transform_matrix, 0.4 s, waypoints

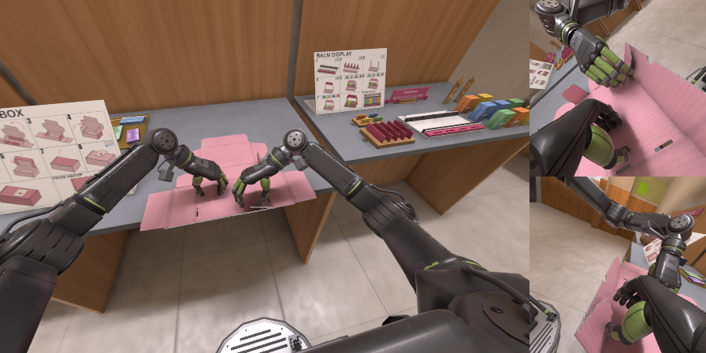R 447 -59 892, -29 24 -93, 8 97 22, 39, tips 14 20 125, 21 74 126, 4 75 125, -12 75 122, -28 77 109. L 536 61 870, 0 10 -100, 1 100 10, 40, tips 15 -19 124, 21 -74 125, 4 -75 125, -12 -74 122, -28 -77 109. Base. Camera 99 -19 1356, 68 -16 -71, -23 -97 0
right matrix: -0.954 0.079 -0.289 0.447 0.009 0.972 0.236 -0.059 0.300 0.222 -0.928 0.892; gripper: 0.039; thumb: 0.014 0.020 0.125; index: 0.021 0.074 0.126; middle: 0.004 0.075 0.125; ring: -0.012 0.075 0.122; little: -0.028 0.077 0.109
left matrix: -1.000 0.007 -0.004 0.536 0.007 0.995 0.099 0.061 0.004 0.099 -0.995 0.870; gripper: 0.040; thumb: 0.015 -0.019 0.124; index: 0.021 -0.074 0.125; middle: 0.004 -0.075 0.125; ring: -0.012 -0.074 0.122; little: -0.028 -0.077 0.109
base: 0.000 0.000 0.000

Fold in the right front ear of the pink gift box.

right matrix: -0.953 0.081 -0.291 0.446 0.010 0.972 0.236 -0.059 0.301 0.222 -0.927 0.893; gripper: 0.040; thumb: 0.017 0.019 0.125; index: 0.021 0.076 0.126
left matrix: -1.000 0.006 -0.011 0.534 0.005 0.991 0.136 0.066 0.012 0.136 -0.991 0.855; gripper: 0.044; index: 0.021 -0.081 0.126; middle: 0.004 -0.074 0.126; ring: -0.012 -0.075 0.122; little: -0.028 -0.078 0.109
